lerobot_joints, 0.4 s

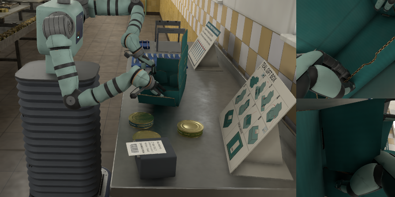R joints 12 16 9 110 74 -83 -71, 504 -247 40, 73 -9 -67, 14 99 1, 0, tips 13 34 104, 18 44 105, 3 45 104. L joints 97 26 -99 108 71 -83 132, 427 -45 66, 0 0 -100, -99 17 0, 0, tips 13 -35 102, 17 -46 104, 3 -48 104. Torso joints 298. Base. Camera 380 -1629 610, 3 92 -39, 100 -2 3
{"right_j1.pos": 11.9, "right_j2.pos": 16.0, "right_j3.pos": 8.5, "right_j4.pos": 109.7, "right_j5.pos": 73.6, "right_j6.pos": -83.0, "right_j7.pos": -71.1, "right_grip.pos": 0, "right_thumb_x.pos": 13.4, "right_thumb_y.pos": 33.8, "right_thumb_z.pos": 103.9, "right_index_x.pos": 18.1, "right_index_y.pos": 44.4, "right_index_z.pos": 105.2, "right_middle_x.pos": 3.0, "right_middle_y.pos": 44.7, "right_middle_z.pos": 104.5, "left_j1.pos": 96.8, "left_j2.pos": 26.0, "left_j3.pos": -99.3, "left_j4.pos": 108.0, "left_j5.pos": 70.7, "left_j6.pos": -83.1, "left_j7.pos": 131.6, "left_grip.pos": 0, "left_thumb_x.pos": 13.0, "left_thumb_y.pos": -34.9, "left_thumb_z.pos": 102.5, "left_index_x.pos": 17.0, "left_index_y.pos": -46.0, "left_index_z.pos": 103.5, "left_middle_x.pos": 3.5, "left_middle_y.pos": -47.8, "left_middle_z.pos": 103.8, "t1.pos": 298.5, "forward.pos": 0.0, "left.pos": 0.0, "turn_left.pos": 0.0}

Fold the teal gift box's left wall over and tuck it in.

{"right_j1.pos": 19.3, "right_j2.pos": 22.5, "right_j3.pos": 6.5, "right_j4.pos": 102.2, "right_j5.pos": 84.7, "right_j6.pos": -94.9, "right_j7.pos": -51.0, "right_grip.pos": 0, "right_thumb_x.pos": 14.8, "right_thumb_y.pos": 46.8, "right_thumb_z.pos": 98.9, "right_index_x.pos": 17.1, "right_index_y.pos": 35.5, "right_index_z.pos": 101.6, "right_middle_x.pos": 3.3, "right_middle_y.pos": 41.5, "right_middle_z.pos": 102.9, "left_j1.pos": 96.4, "left_j2.pos": 26.7, "left_j3.pos": -99.2, "left_j4.pos": 107.7, "left_j5.pos": 69.1, "left_j6.pos": -80.2, "left_j7.pos": 126.6, "left_grip.pos": 0, "left_thumb_x.pos": 15.0, "left_thumb_y.pos": -44.6, "left_thumb_z.pos": 98.4, "left_index_x.pos": 17.2, "left_index_y.pos": -42.0, "left_index_z.pos": 102.6, "left_middle_x.pos": 3.6, "left_middle_y.pos": -45.8, "left_middle_z.pos": 103.1, "t1.pos": 297.2, "forward.pos": -0.2, "left.pos": 0.0, "turn_left.pos": 0.0}
